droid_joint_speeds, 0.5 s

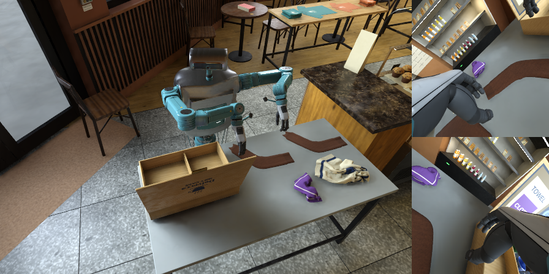R joints 114 1 -94 102 63 -100 112, 494 48 157, 5 -1 -100, 97 -23 5, 56, tips 15 11 124, 22 82 125, 4 82 125. L joints 136 98 -110 143 71 -74 46, 409 347 158, 0 0 -100, -100 3 0, 40, tips 15 -19 124, 21 -74 125, 4 -74 125. Torso joints 197. Base. Camera 1308 -412 1162, -68 22 -70, 32 95 -2

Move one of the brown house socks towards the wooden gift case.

[0.00, 0.00, 0.00, 0.00, 0.00, 0.00, 0.00, 0.41, 0.000, 0.000, 0.000, 0.000, 0.000, 0.000, 0.000, 0.000, 0.000, 0.00, 0.00, 0.00, 0.00, 0.00, 0.00, 0.00, 0.58, 0.000, 0.000, 0.000, 0.000, 0.000, 0.000, 0.000, 0.000, 0.000, 0.000, 0.004, 0.319, 0.004]
